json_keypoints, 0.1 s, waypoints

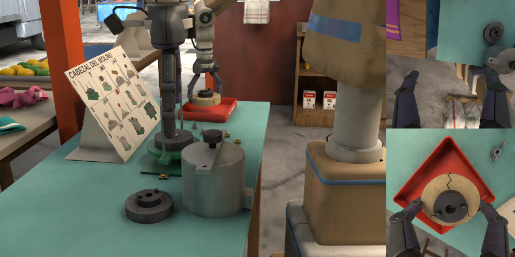R 352 -586 70, 0 0 -100, 87 49 0, 102, tips 0 -60 147, 0 59 147. L 392 337 329, 0 0 -100, 0 -100 0, 126, tips 0 75 146, 0 -74 147. Base. Camera 341 921 522, 4 -93 -36, -100 -3 -3
{"right": {"points": [352.3, -586.2, 189.9, 298.9, -616.1, 70.1, 405.4, -556.6, 69.8], "thumb": [0.0, -59.7, 146.6], "index": [0.0, 58.9, 147.0]}, "left": {"points": [392.4, 337.2, 448.9, 392.2, 264.1, 328.9, 392.1, 410.2, 328.9], "thumb": [0.0, 74.6, 146.0], "index": [0.0, -74.0, 146.6]}, "base": [0.0, 0.0, 0.000]}

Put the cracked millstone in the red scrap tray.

{"right": {"points": [348.7, -587.1, 165.4, 301.7, -613.3, 45.5, 395.2, -561.1, 45.3], "thumb": [0.0, -16.3, 142.5], "index": [0.0, -5.1, 132.0]}, "left": {"points": [392.2, 337.5, 448.8, 392.1, 264.3, 328.9, 392.0, 410.4, 328.8]}, "base": [0.0, -0.2, 0.000]}
